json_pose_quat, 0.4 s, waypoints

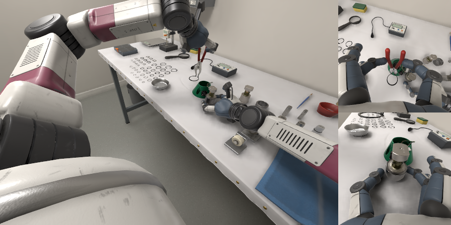R 669 354 20, 29 89 -35, 95 -23 20, 50, tips 0 -34 145, 23 78 145, 0 34 147, -23 78 145. L 674 450 207, 77 22 -60, 27 -96 0, 32, tips 0 25 130, 23 -77 145, 0 -24 133, -23 -78 145. Camera 227 67 386, 45 60 -66, 80 -60 0
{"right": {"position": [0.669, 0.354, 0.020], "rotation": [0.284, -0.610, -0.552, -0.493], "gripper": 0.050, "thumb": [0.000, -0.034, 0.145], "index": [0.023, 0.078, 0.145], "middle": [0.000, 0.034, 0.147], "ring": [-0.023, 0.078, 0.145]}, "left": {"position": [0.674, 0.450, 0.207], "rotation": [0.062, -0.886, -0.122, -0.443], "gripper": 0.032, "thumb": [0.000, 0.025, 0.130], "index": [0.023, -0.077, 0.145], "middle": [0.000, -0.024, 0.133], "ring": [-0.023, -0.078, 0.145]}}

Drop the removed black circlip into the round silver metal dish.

{"right": {"position": [0.627, 0.248, 0.092], "rotation": [0.260, -0.655, -0.528, -0.474], "gripper": 0.067, "thumb": [0.000, -0.043, 0.145], "index": [0.023, 0.103, 0.129], "middle": [0.000, 0.042, 0.147], "ring": [-0.023, 0.103, 0.129]}, "left": {"position": [0.617, 0.579, 0.184], "rotation": [0.169, -0.840, -0.294, -0.423], "gripper": 0.016, "thumb": [0.000, 0.009, 0.121], "middle": [0.000, 0.002, 0.117]}}
